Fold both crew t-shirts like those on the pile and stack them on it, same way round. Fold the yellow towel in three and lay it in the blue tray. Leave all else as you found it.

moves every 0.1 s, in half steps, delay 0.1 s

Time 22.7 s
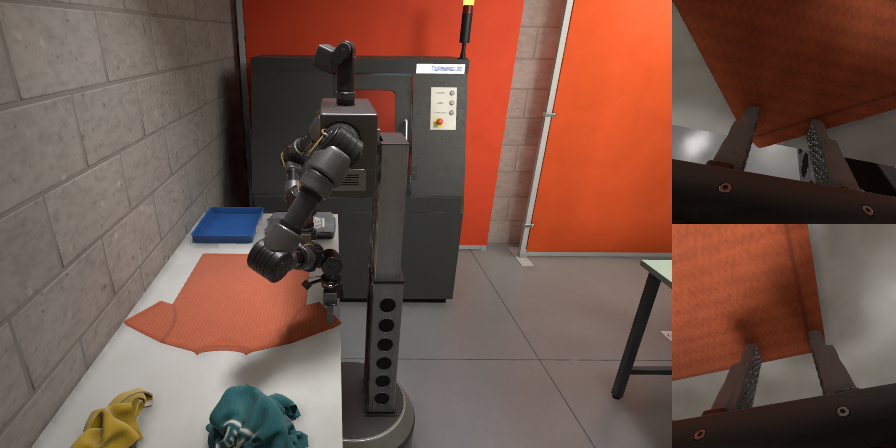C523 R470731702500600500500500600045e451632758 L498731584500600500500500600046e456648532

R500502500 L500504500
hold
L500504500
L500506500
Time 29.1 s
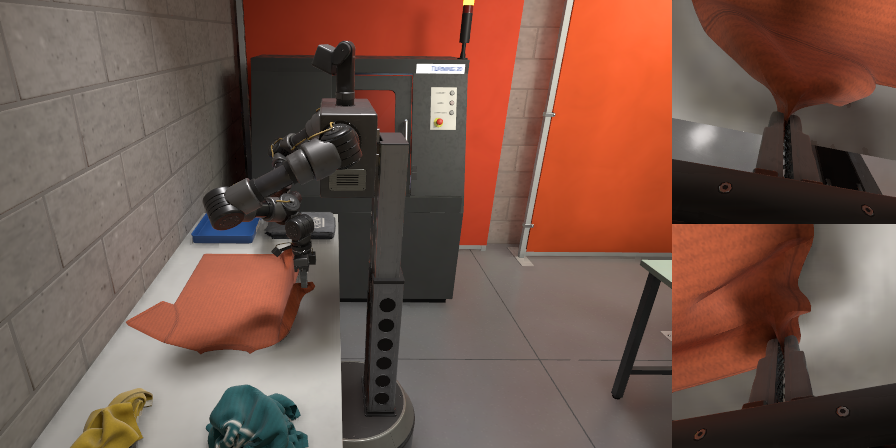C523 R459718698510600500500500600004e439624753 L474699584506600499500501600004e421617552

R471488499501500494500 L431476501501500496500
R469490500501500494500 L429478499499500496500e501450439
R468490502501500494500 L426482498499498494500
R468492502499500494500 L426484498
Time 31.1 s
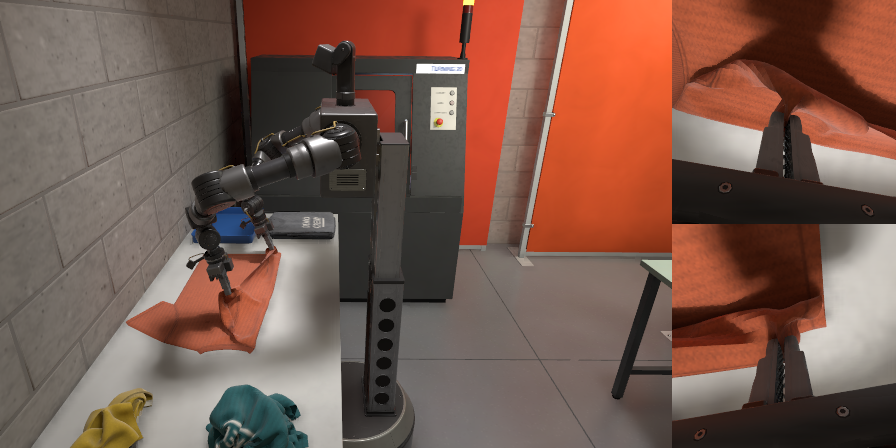C523 R431721699535593500500500600004e428618742 L409709584524597500500500600004e418602542

R484528501500500490500 L465562498499500494500
R488528500500500490500 L472564501499500494500
R492528500500498490500 L480564500499500494500
R496526501500498490500 L486562499499500494500
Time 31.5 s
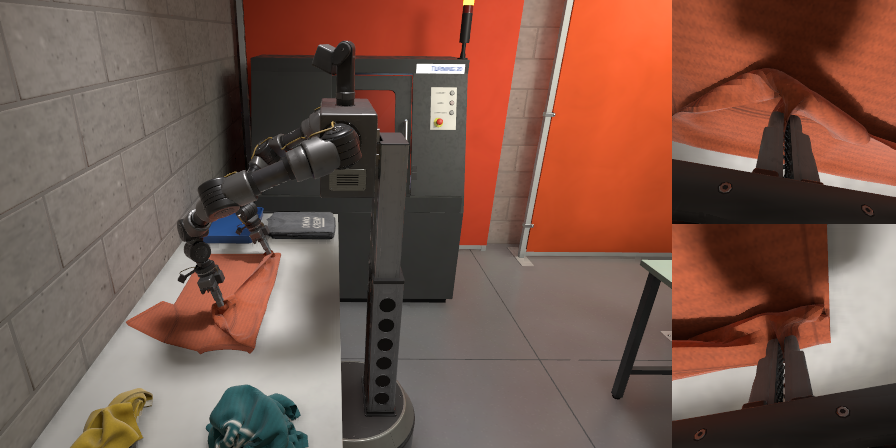C523 R428727699543590500500500600004e426622733 L402722584530596500500500600004e418613558

R496522501500500492500 L489552498499500496500
R498516500501500494500 L492540500500500498500
R500510500 L496522499
hold
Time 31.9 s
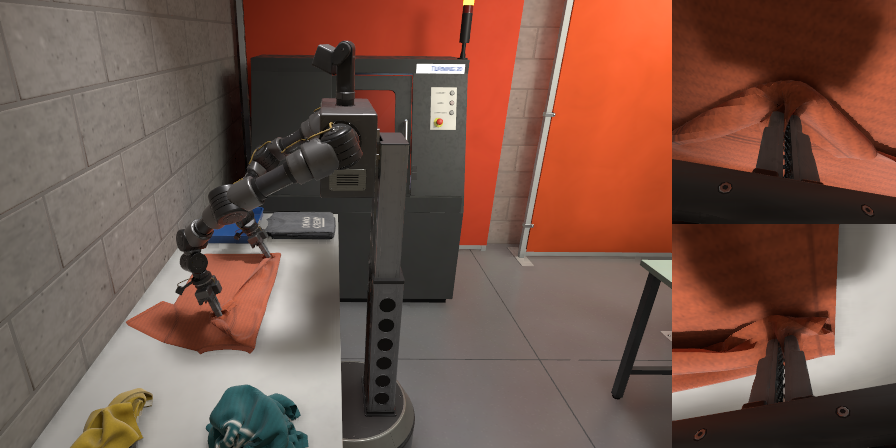C523 R428731699547588500500500600004e425624728 L401730584532595500500500600004e420620567

R500502500500500500500
R500500500
hold
R500496500 L502494500
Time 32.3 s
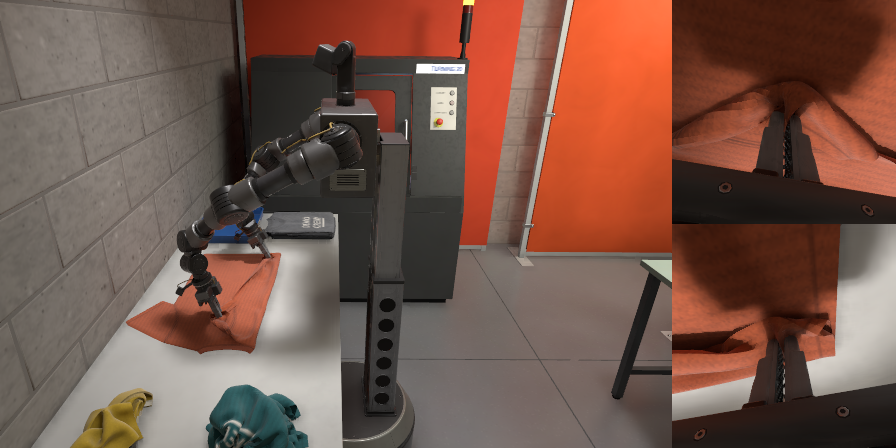C523 R428731699547588500500500600004e425625727 L401731584532595500500500600004e421621568

R500490500499500504500 L502478500
R502480502499500506500 L506458499500500502500
R506472501500500510500 L510438500501500506500
R508468500500500510500 L520428500501500508500
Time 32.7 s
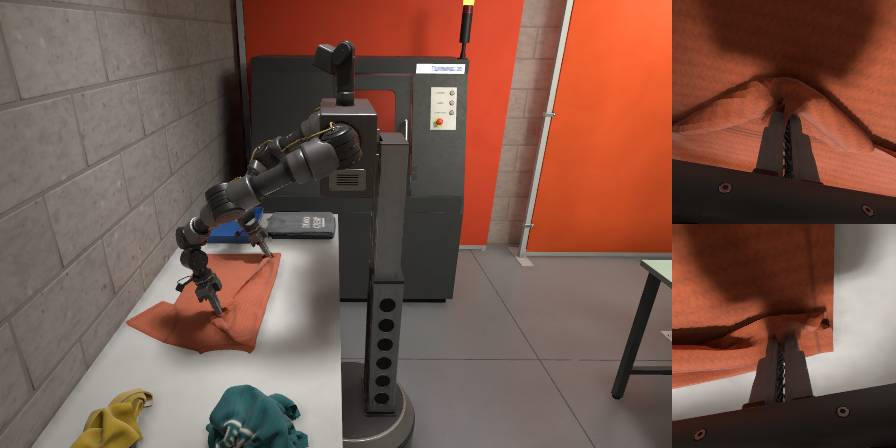C523 R428729699545590500500500600004e425624730 L401726584531595500500500600004e419617564

R512464500500500512500 L526420499501500508500
R516464501500500512500 L537422501501500506500
R522466500500500512500e508474543 L545424502499500506500
R524470500500500512500 L555430502499500506500
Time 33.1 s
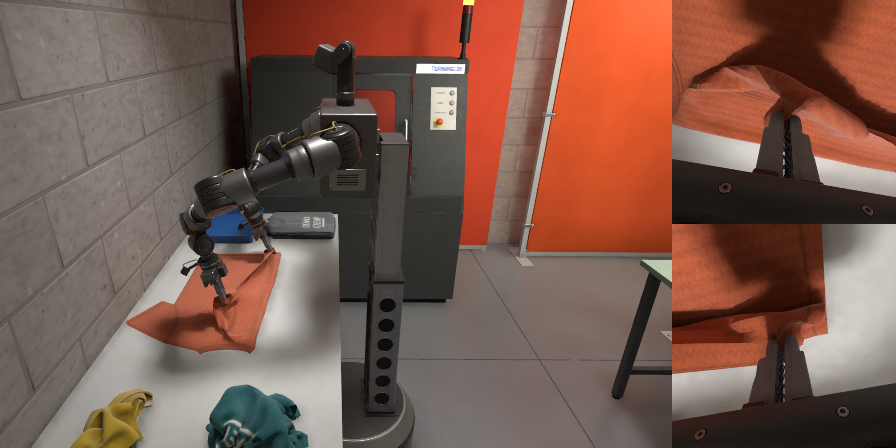C523 R430722699537593500500500600004e427619739 L407711584525597500500500600004e418606547

R529472501500500512500 L563436500499500506500
R531474500498500511500 L569444499501500506500
R533476500498500511500 L573450500501500506500
R535480500500500510500 L579454499501500506500
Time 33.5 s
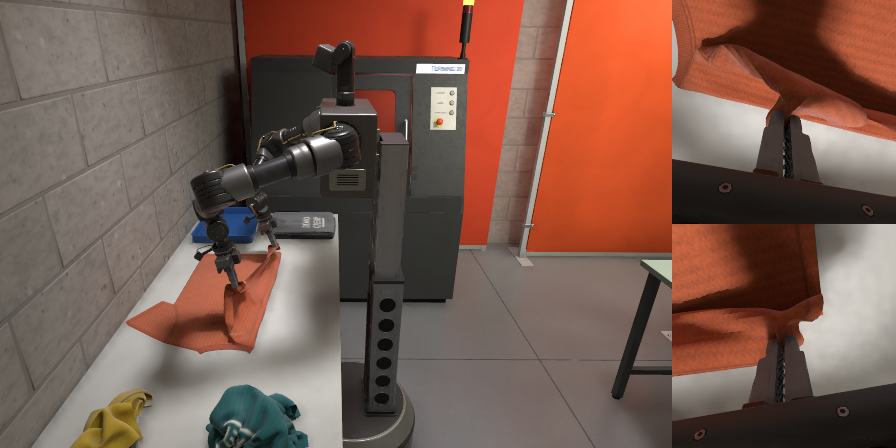C523 R436717699530596500500500600004e429616746 L418699584520598500500500600004e419599536

R536486499500500510500 L582464501499500506500
R537490501500500508500 L584472501499500506500
R539492501500500508500 L586478500499500506500
R539492501500500508500 L588484502
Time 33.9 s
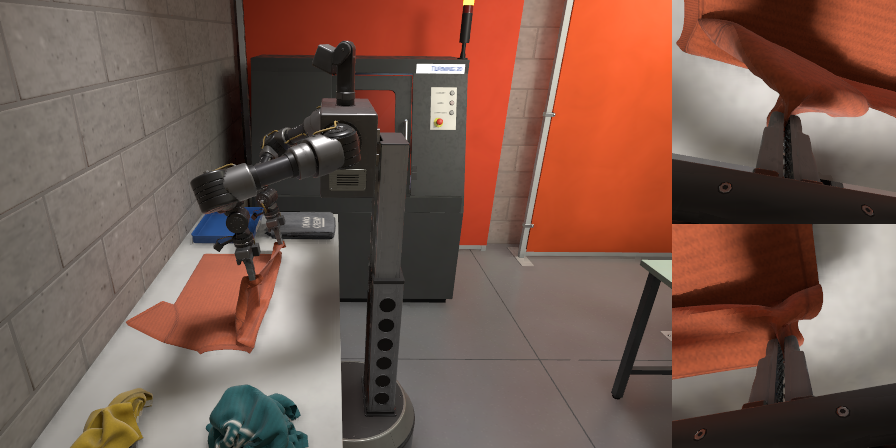C523 R442714699523597500500500600004e432615750 L434692584515599500500500600004e421597530

R541494500500500510500 L590488501501502504500e500512508
R539498501500500508500 L592496501501502504500e497520517
R541502500500500508500 L589502500499500506500
R539506501500500508500 L590510501499500504500e490536543
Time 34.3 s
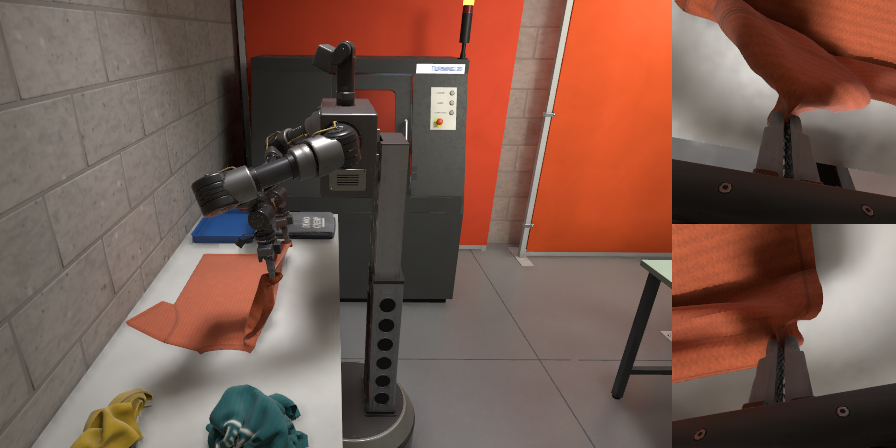C523 R450713699517598500500500600004e434617753 L451691584512599500500500600004e422599531

R538508499500500508500 L588516502499500504500e483534562
R538512499500500508500 L587520500501500504500e489542571
R539514501500500508500 L586526500499500504500e494560576
R537516501501500508500 L584532501499500504500e502572587
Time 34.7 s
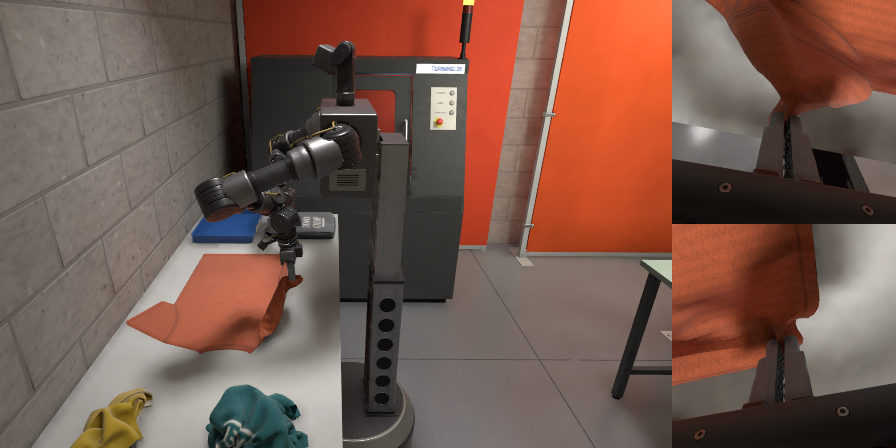C523 R457715699512599499500501600004e437620754 L468694584509600500500500600004e420606541

R535518500501500506500 L580540501499500504500e507570600
R535524500499500506500 L575548500499502506500e516578599
R531526500499500506500 L571554499e532582584
R529528503499500506500 L567560500501500504500e547586556
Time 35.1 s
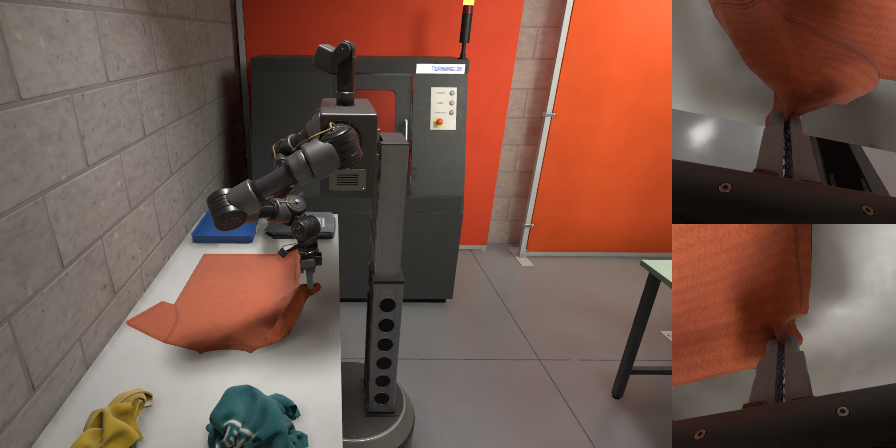C523 R464719699508600500500500600004e441625755 L482702584505600500500500600004e421620558

R529530501499500506500 L561566499501500504500e556582528
R524532500499500506500 L555572498501500504500e567582477
R520534498501500506500 L545576500501500504500e573574425
R514536499501500506500 L536578499e587566378
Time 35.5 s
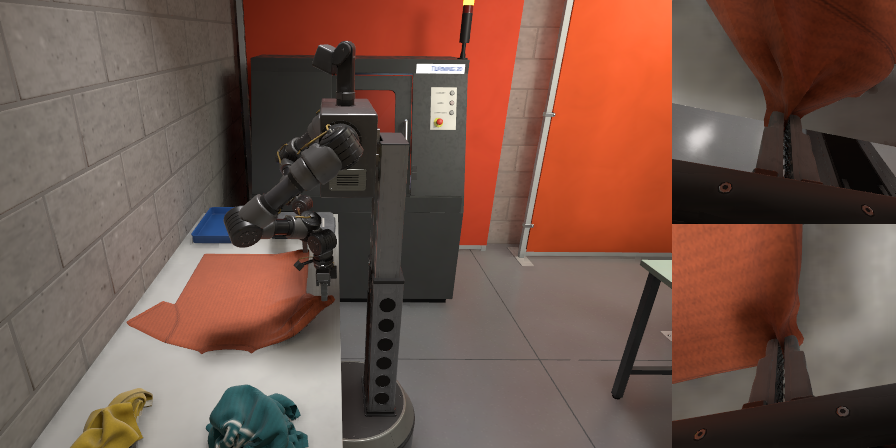C523 R469725699504600500500500600004e447630756 L494715584503600500500500600004e431636564

R510534498 L526576497500500502500e594548360
R506530499 L516566497500500502500e588530372
R504524499498500502500 L508554499e567514404
R502518502 L502536502e542506439
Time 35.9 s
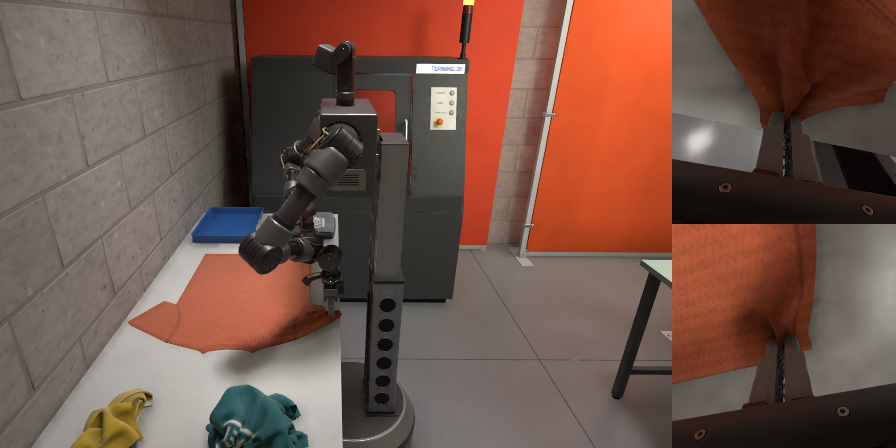C523 R471731699501600500500500600004e451634756 L499729584502600499500501600004e448647542

L498516502502500502500e519500470
R500502502
hold
hold
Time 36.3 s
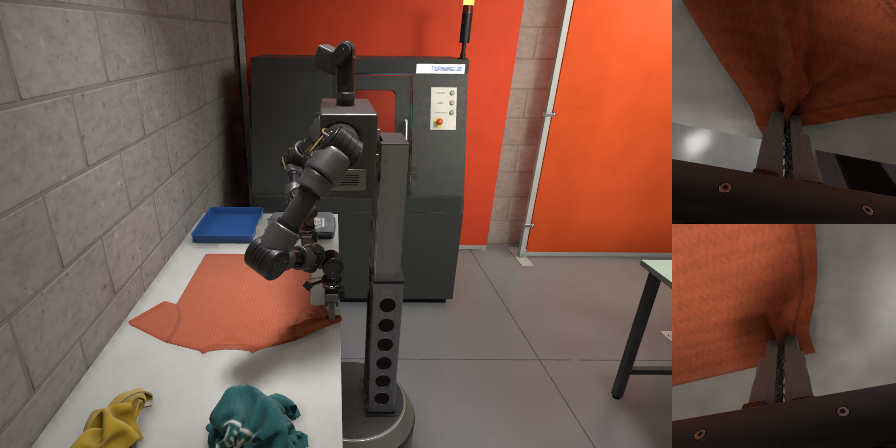C523 R471733699501600500500500600004e452635756 L499732584501600500500500600004e453648534

hold
R501500504500500500536 L500500500500500500536e507502495
R500498508 Le512504490
R501496514502502502500 L498498500500498502500e517504485
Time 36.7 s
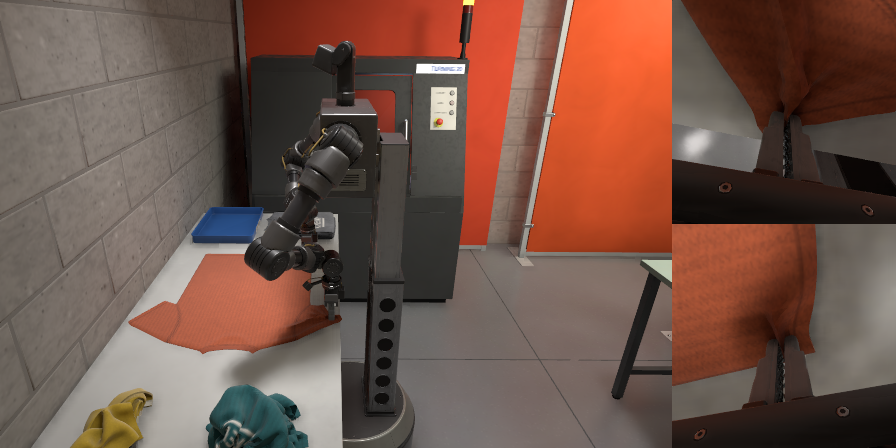C523 R471733700501600500500500600016e453635757 L499732584501600500500500600008e454648533

R501492514502504502500 L496496501500494502500e519504482
R500488512500514502500 L496492499500486502500e521502482
R500482510500522500500 L496486499500478500500
R500478510500528500500 L496478499500472500500
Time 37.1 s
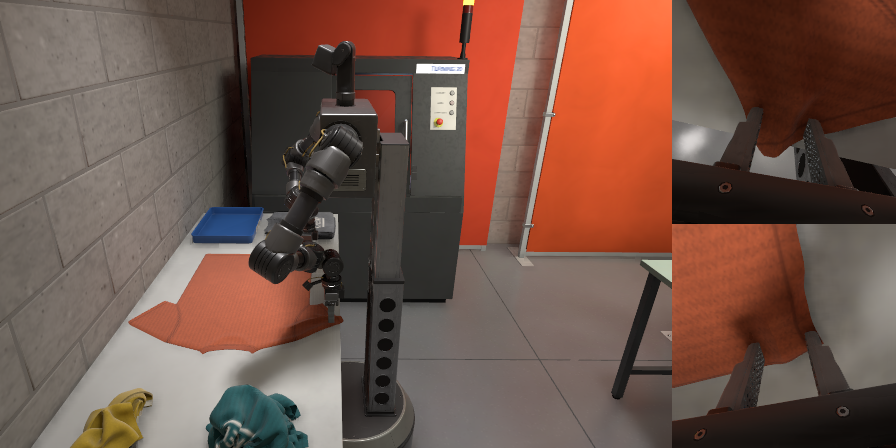C523 R471731702500600500506500600040e453634759 L498731584500600500494500600040e457649531

R498474509500528500500 L494472499500472500500
R497474507500528500500 L493472497500472500500
R497476505500528500500 L493476495500472500500e493504518
R499482504500530500500 L495482495500468500500e478500526
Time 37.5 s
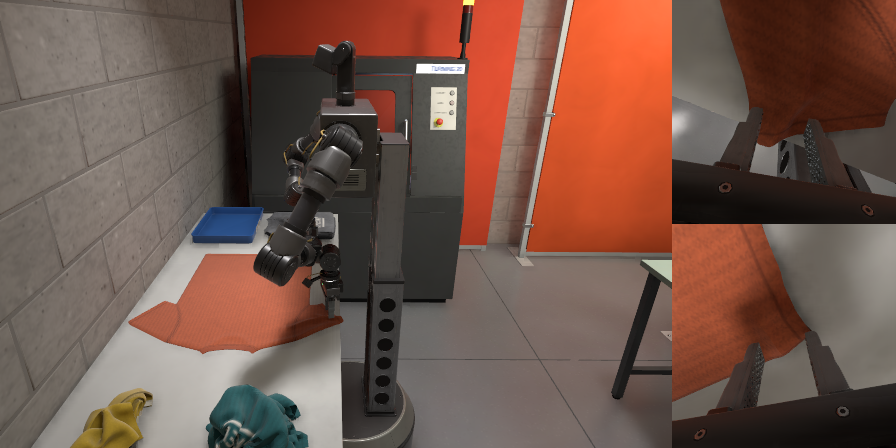C523 R471726703500600500524500597040e454631761 L497726583500600500476500597040e460650529

R499486504500534500500 L495488497500468500500e471494532
R499490504500536500500 L495492497498466500500e471494528
R501492504500536500500 L498494498498464500500e480496522
R501494504500536500500 L498494498500462500500e481496518
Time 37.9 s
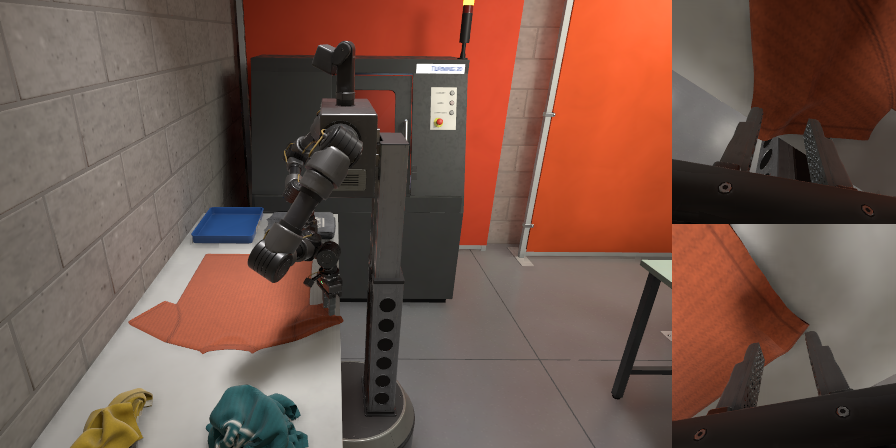C523 R470724704500600500545500589040e454630763 L496724583500600500455500590040e456649533

R500494502500536500500 L499494496500462500500e481494516
R498494502500538500500 L499494496500464500500
R498494502500538500500 L497496496500462500500e485492515
R500496502500538500500 L498496498500462500500e479492518
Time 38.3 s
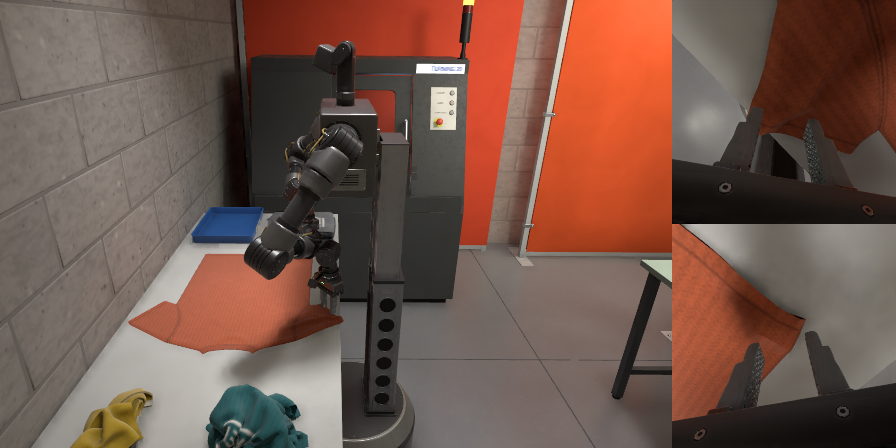C523 R470722705500600500565500576040e455630764 L496722582500600500435500576040e452648536

R500496502500536500500 L498496498500462500500
R498496502500538500500 L500494498500464500500
R498496502500538500500e498496502 L500496498500462500500e488496512
R500496502500538500500 L500496498500462500500e477492521
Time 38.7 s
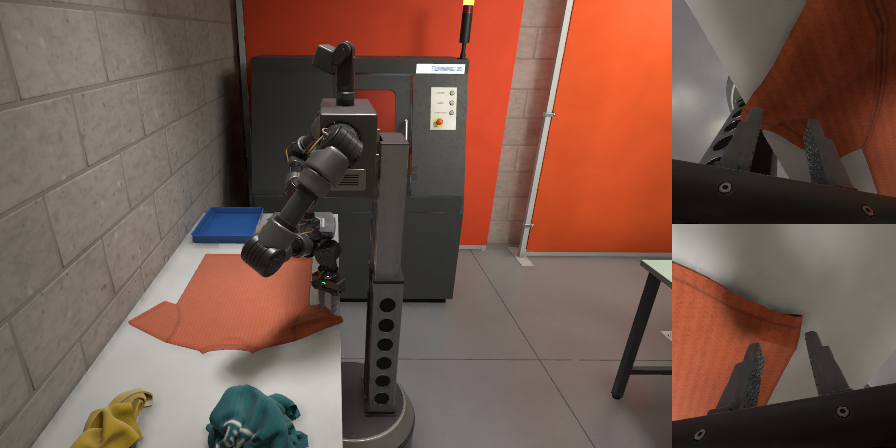C523 R470722705500600500582500557040e456630764 L496722582500600500418500557040e450647538

R500496502500536500500 L498498498500462500500
R498496502500536500500 L498498498500464498500
R498498502500536500500 L500498498500464498500
R500498502500538500500 L500498498500464500500e499500504
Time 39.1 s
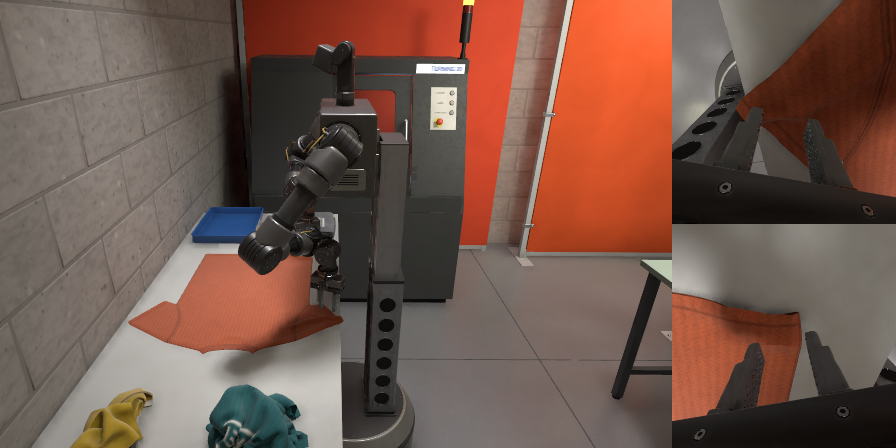C523 R470721706500600500593500536040e456629765 L495721582500600500406500535040e448646540

R500498500500538500500 L500498498500462500500e491496516
R500498500500536500500 L500498500500464500500e482494522
R500500500500532500500 L500498500500468500500
R500500502500526500500 L500500500500474500500
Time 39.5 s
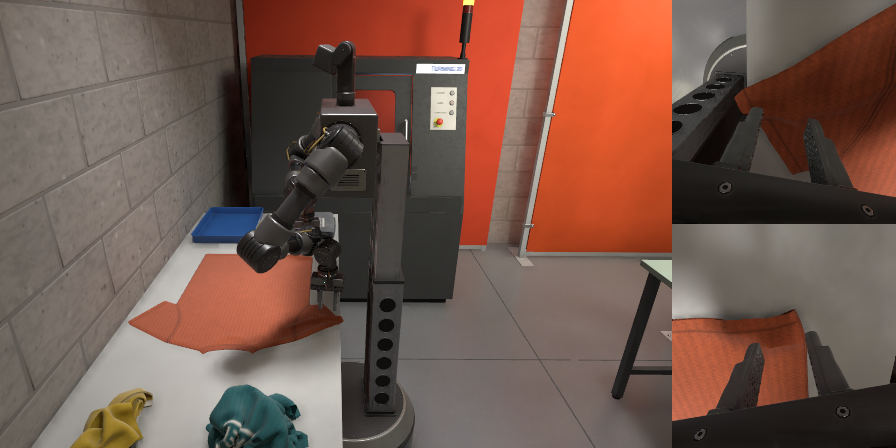C523 R470721706500600500599500512040e457629765 L495721581500600500401500511040e446646541

R502500500500520500500 L500500498500480500500
hold
R500500498500504500500 L502500498500496500500
L500500500
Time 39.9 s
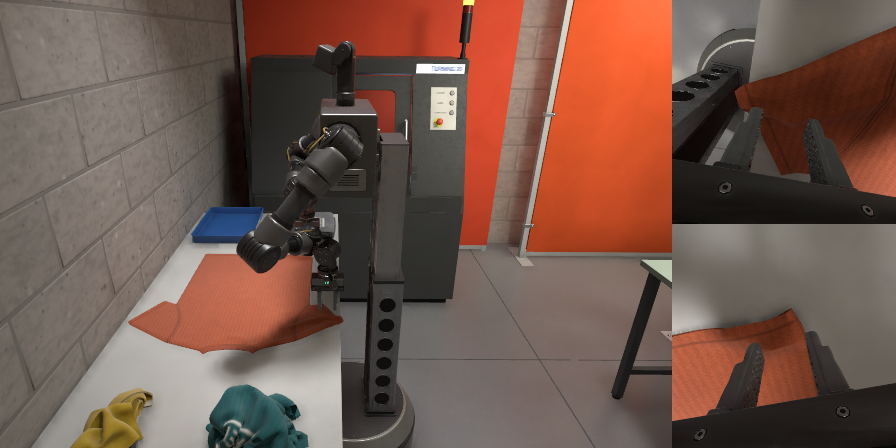C523 R470721706500600500600500500040e458630765 L495721581500600500400500500040e446646541

hold
hold
R504510499500500500495 L506512501500500500495
R506522499 L514524501
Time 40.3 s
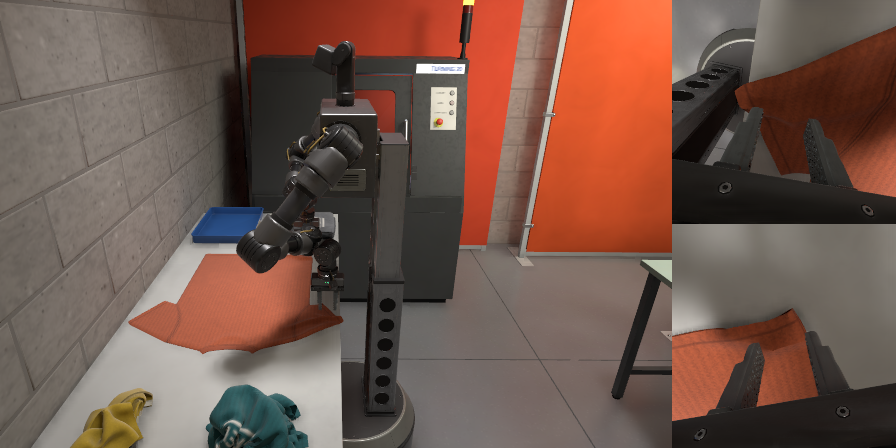C523 R470721706500600500600500500040e458630765 L495721581500600500400500500040e446646541

R506530499 L518532501e539508456
R504532499 L514530501e546506451
R504532499 L510530500500500500500e545504447
R502534500 L504532499e542500451
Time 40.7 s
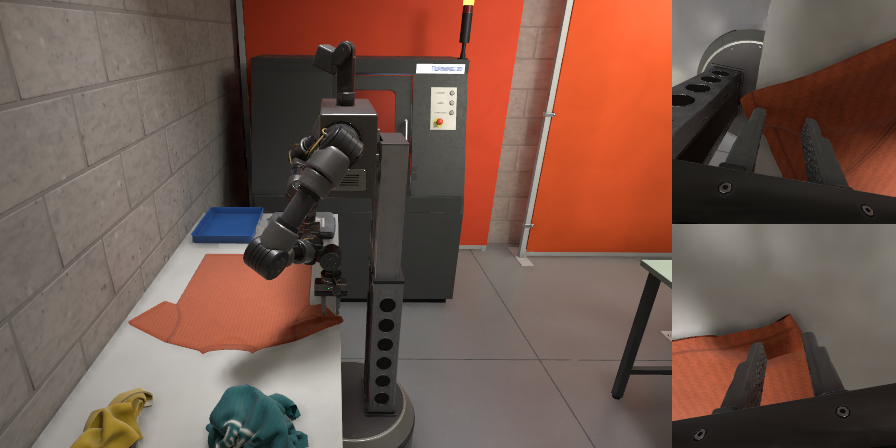C523 R471727706500600500600500500035e460632765 L498727582500600500400500500035e452647534

R502532500 L502532500e524496467
R500532500 L500530502e516498479
R500520500 L498518502e508498488
R500508500
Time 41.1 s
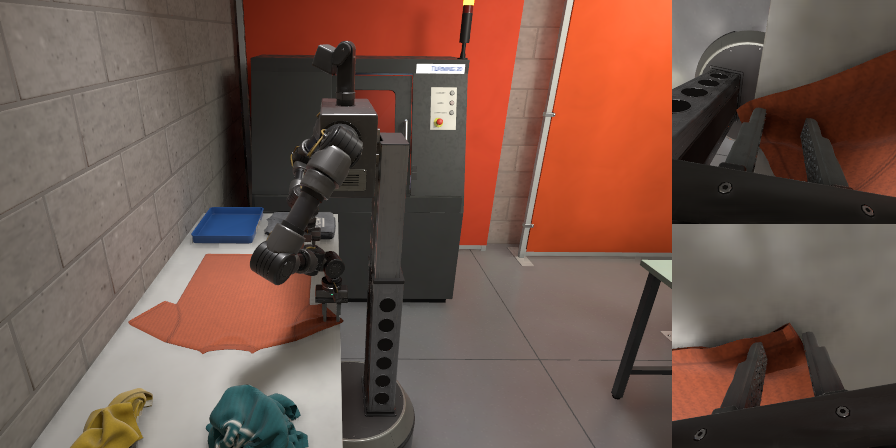C523 R471733705500600500600500500035e462634765 L499733581500600499400500500035e458648527

L500500502
hold
L500500500
hold
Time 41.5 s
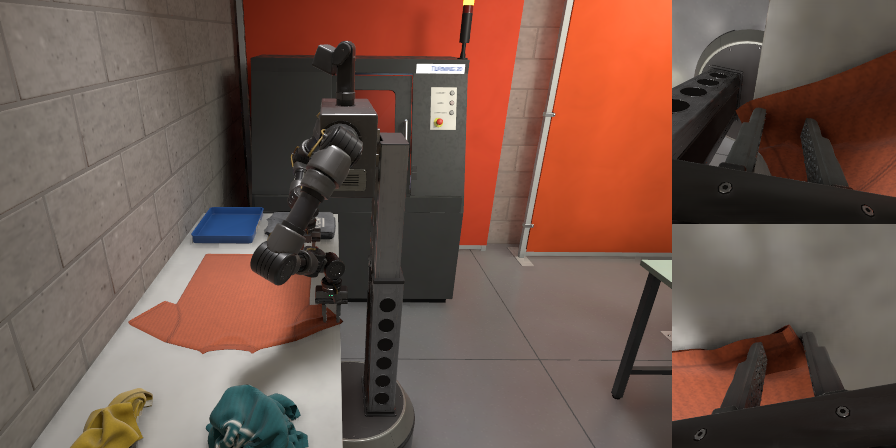C523 R471733705500600500600500500035e463635765 L498733582500600500400500500035e459647527

hold
R500502500
L500504500
R500504500 L500506500
L500506500
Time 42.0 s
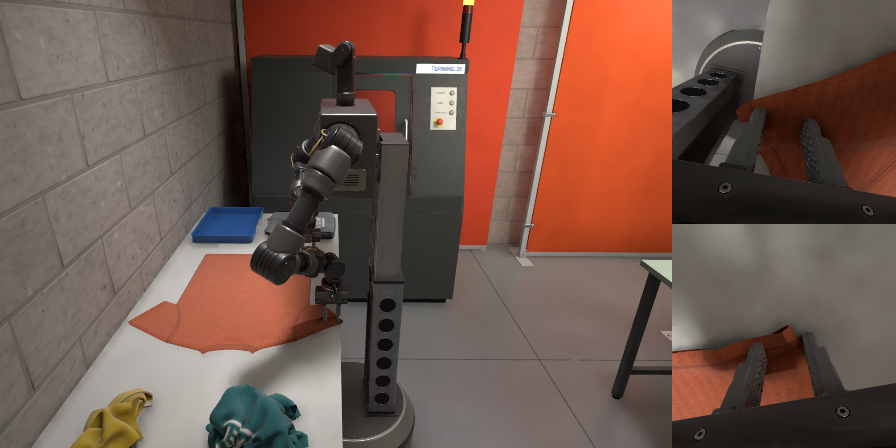C523 R471733705500600500600500500035e463635765 L498734581500600500400500500035e459647527

L500506500
R500502500
R500504500
hold
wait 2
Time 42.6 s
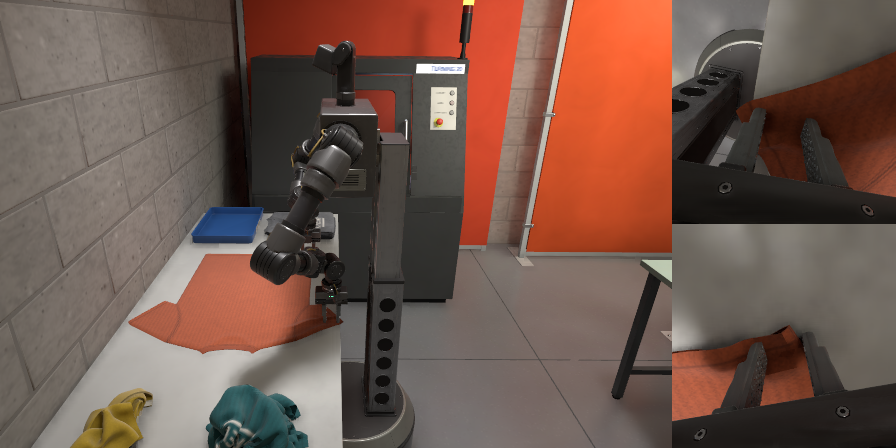C523 R471734705500600500600500500035e463635765 L498734582500600500400500500035e459647526

R498504500500500498490 L498504500500500500490
R496504501500500498490 L496504501500500500490
R494502501500500498490 L494504499500500500490
R494502501500498500490 L492504500498500500490
R492504501500498500490 L490504500498500500490
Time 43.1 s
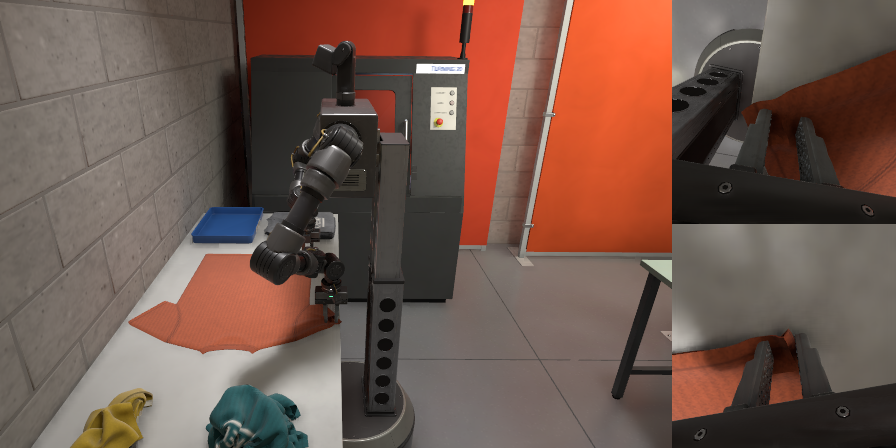C523 R470734705500600500600500500023e463635765 L498734582500600500400500500025e458647526

R494504501500500500492 L490504500500500500490
R492504500500500498494 L490504500500500500490
R492504500 L490504500500500500493
R490504500 L490506500500500500495
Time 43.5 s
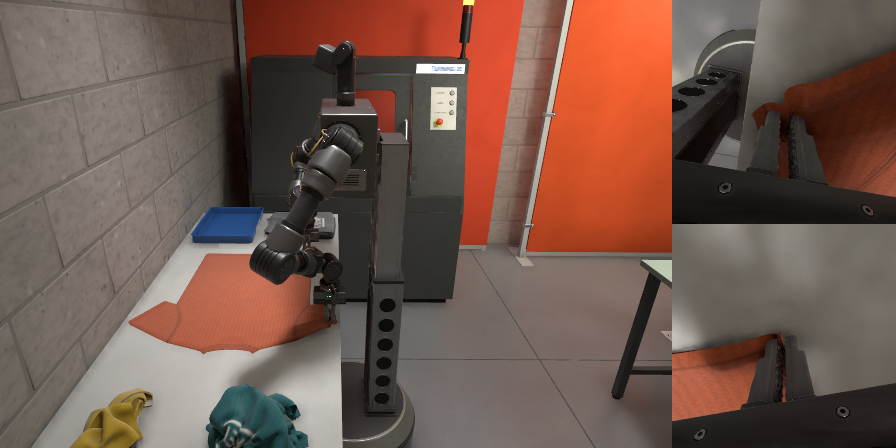C523 R469734705500600500600500500005e462634765 L497734581500600500400500500010e458647526

R492504501 L488504500
R494504501
L492506501
hold
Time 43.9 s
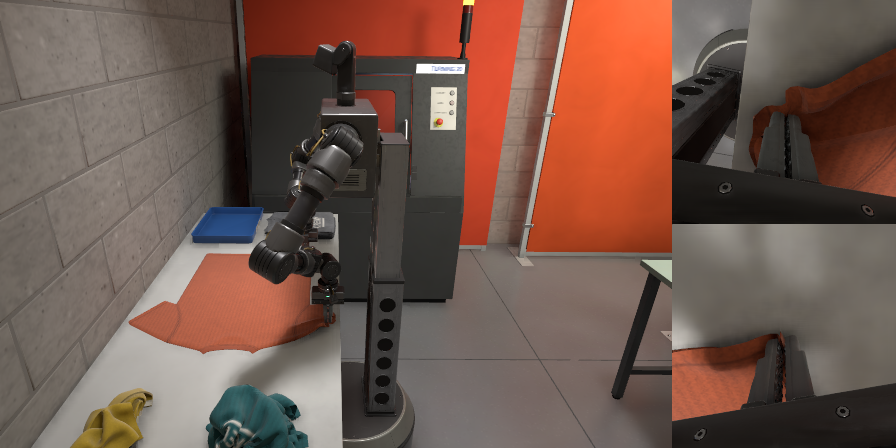C523 R468734705500600499600500501005e462634764 L495734581501600500400501500003e457646526

L496504501
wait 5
R498504500
hold
R498502500
R498498500 L496492501
R498494500 L494478501
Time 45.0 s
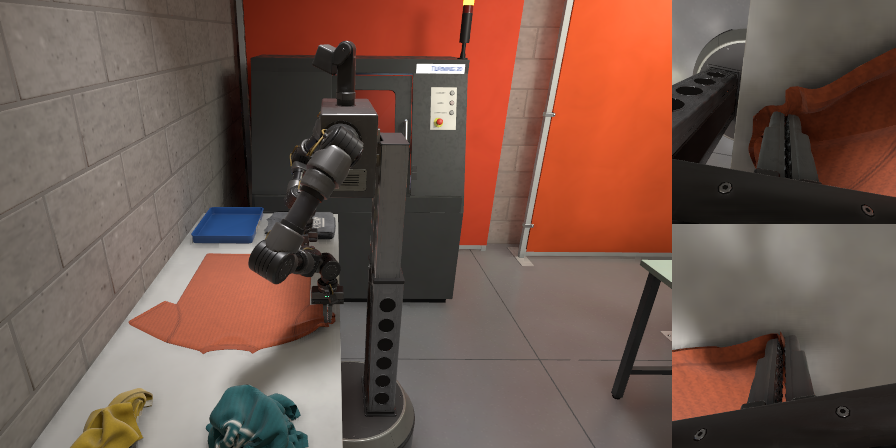C523 R468734705500600499600500501005e461634764 L495734581501600500400501500003e457646526

R496486501502500498500 L492458501
R496480501 L490444500500500498500e479502528
R494476499502500498500 L482436501e451496554
R492478500501502496495 L472436501500500498500e417478579
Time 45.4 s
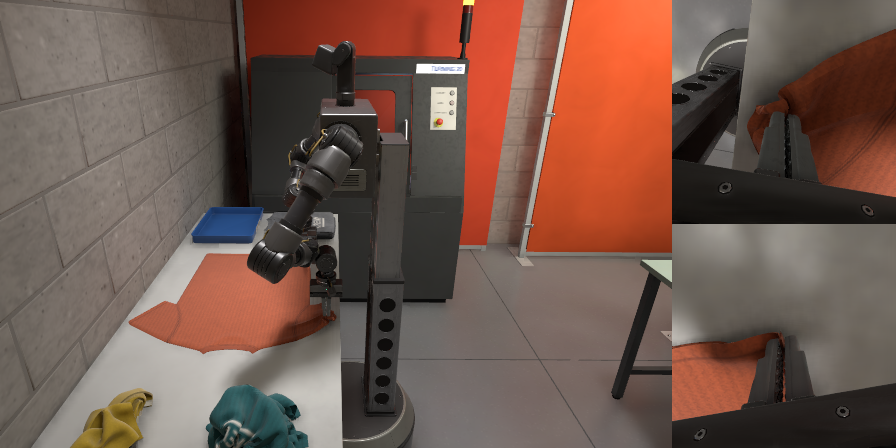C523 R467731705501600500600499501004e460633764 L494725582501600501400501500003e456646528

R487478498501502494500 L462436501497500496500e396454585
R484478499501500494500 L453438499497500496500e390432576
R482478499501500494500 L449442497497500494500e410424543
R482480499501500494500 L447446498499500494500e435426510
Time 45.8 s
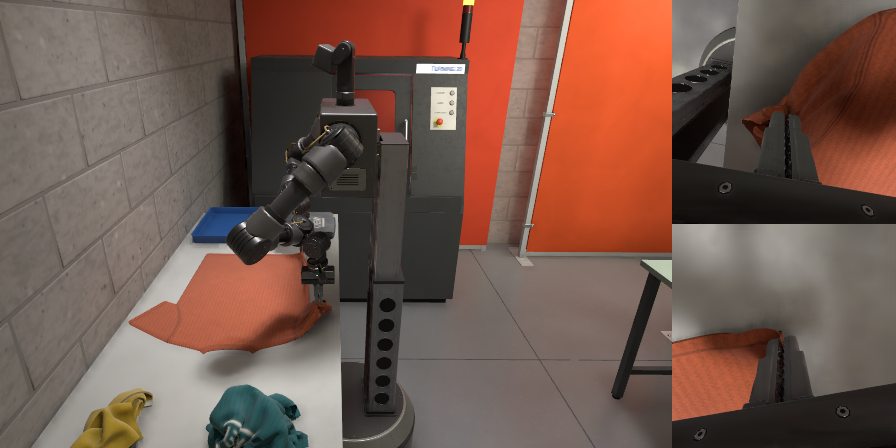C523 R465726705505600501600495500003e456631763 L487713582503600500400503500003e440639541

R482482499500500492500 L443450499499500492500
R480482500500500492500 L437454500499500494500
R478486500500500492500 L433462500499500494500
R474488501500500492500 L431468501501500494500
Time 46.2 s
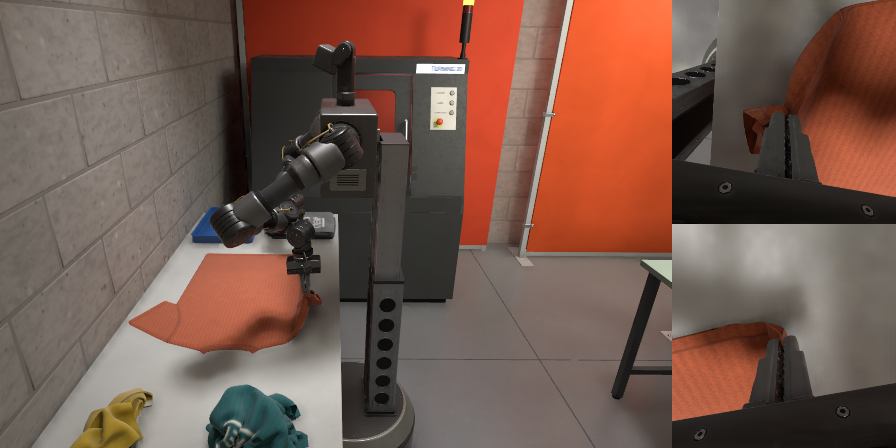C523 R461723705509600501600491500003e452629762 L476704582507600500400507500003e429625540

R474490501500500492500 L429474499500500492500
R474490501500500492500 L427478500500500492500
R476494500500500492500 L427484500500500492500
R476496500500500490500 L425488500501500494500
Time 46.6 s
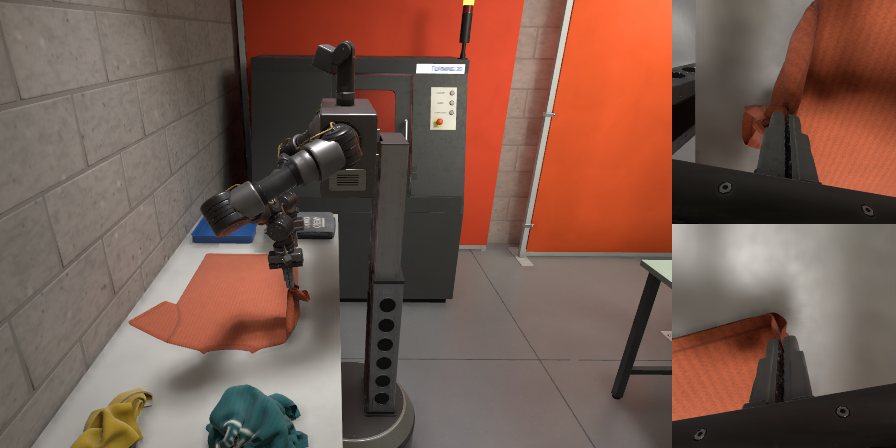C523 R456721706515599501599485500003e448626761 L462699582512599500401512500003e426613532

R476498500498500490500 L425494500501500494500
R474498501500500490500 L425500500501500494500
R472500501500500490500 L425508500500500492500e493476497
R473502499500500490500 L425510500500500492500
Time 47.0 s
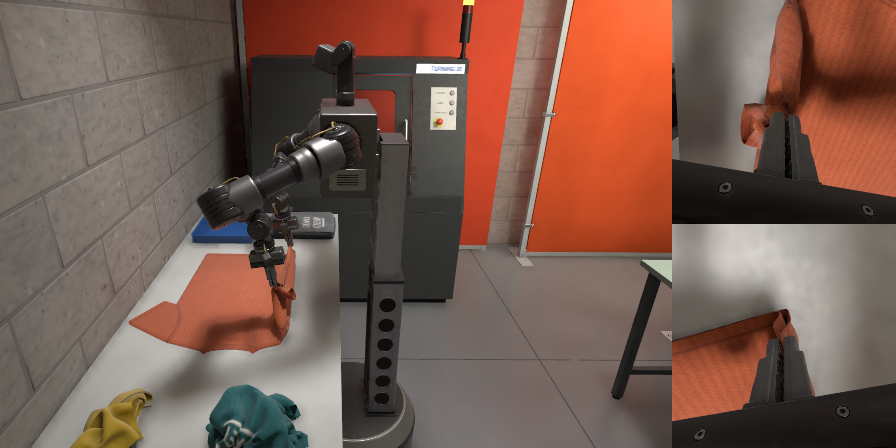C523 R451720706521598501598479500003e445625759 L448698582517599500401517500002e426607527

R476506500500500490500 L427516500500500492500
R476506500500500490500 L429520499499500492500
R476508500500500490500 L431526501499500492500
R475510499500500488500 L431532501500500492500
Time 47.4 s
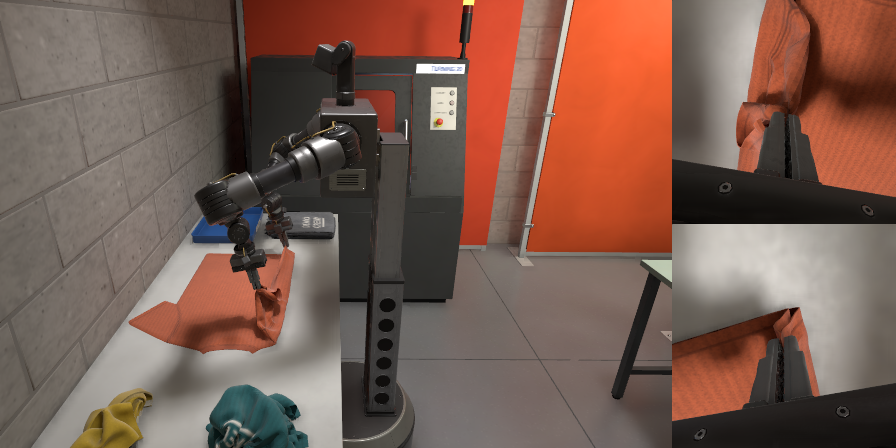C523 R446721706527596501596473500003e442624756 L434701582523597500403523500002e424604529

R478514500500500488500 L435540500500500490500
R480514500500500488500 L441544499500500490500
R482518501500500488500 L445552500500500490500
R484520501501500486500 L451556499500500492500
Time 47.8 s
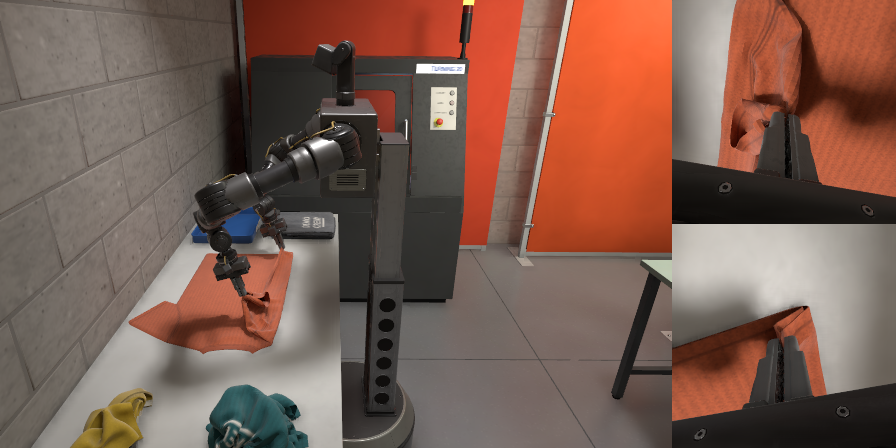C523 R441724706536593500593464500003e438626750 L420710582531595500405531500002e421608538

R486522501501500486500 L459560500500500490500
R487522498501500486500 L467564498498500490500
R492522500500500488500 L473564499498500490500
R496522501500500488500 L480564500500500490500
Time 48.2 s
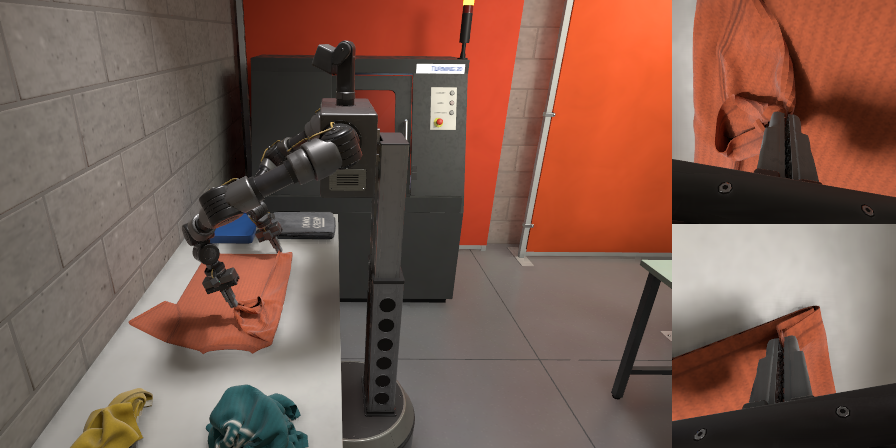C523 R439728706544590501590456500003e436628745 L414721582537593500407537500002e420614548

R498518500500500490500e486506468 L486554501500500492500
R498514500500500492500e485502472 L494542499
Re488498482 L498524498500500498500
hold
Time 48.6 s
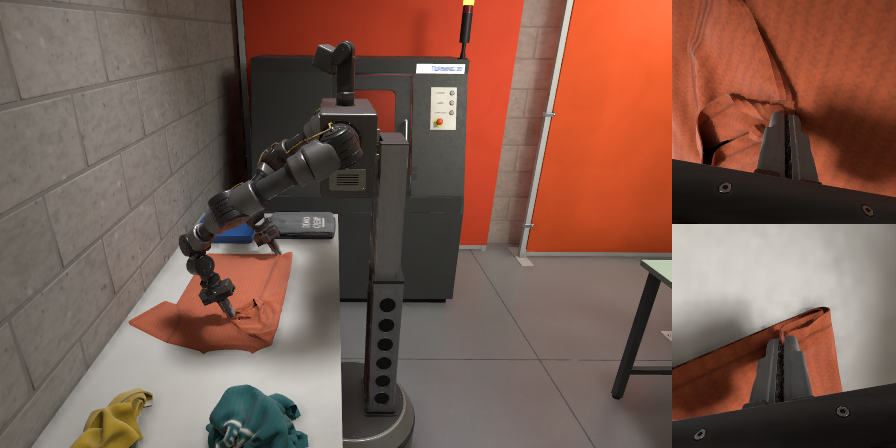C523 R438732706549587501587451500003e433629739 L412730582541591500409541500002e422622562

L500502500
hold
L500500500498500500500
hold
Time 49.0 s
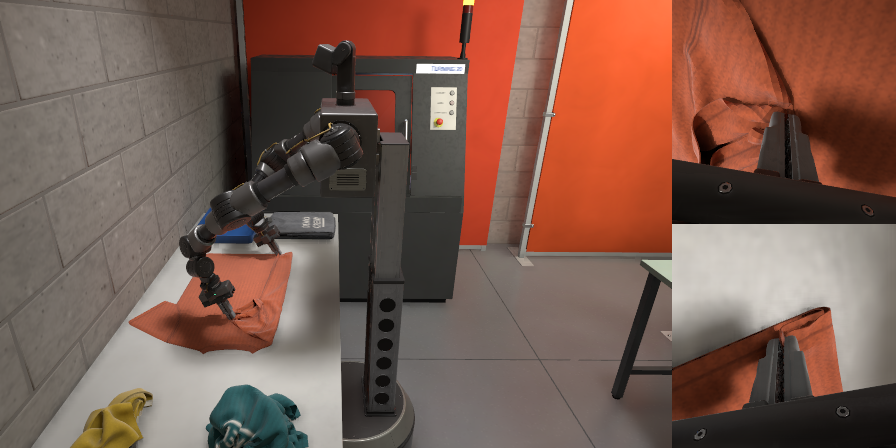C523 R438731706549587501587451500003e432629738 L412731582542591500409542500002e423624564

hold
R496500501 L496498499501500504500
R492498500499500504500 L492496500501498506500
R489496498499500506500 L490496500499498506500
